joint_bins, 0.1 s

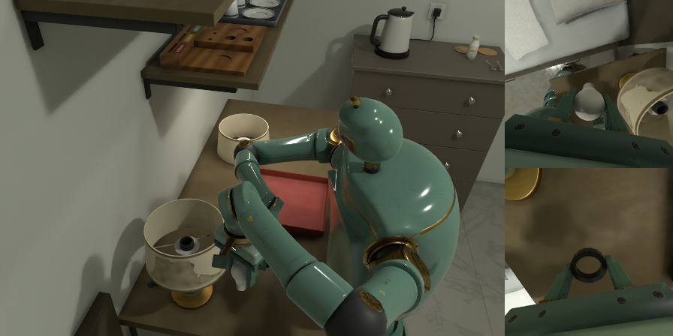R joints 85 19 -84 124 -145 122 -101, 347 -32 93, 0 0 -100, -31 -95 0, 55. L joints 147 45 -111 112 160 -111 144, 427 203 325, 0 0 -100, 72 -69 0, 43. Torso joints 250. Base. Camera 450 787 1083, -6 -78 -62, -100 6 1

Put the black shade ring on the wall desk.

127 129 116 124 129 112 136 93 128 128 128 128 128 128 128 83 128 128 128 128
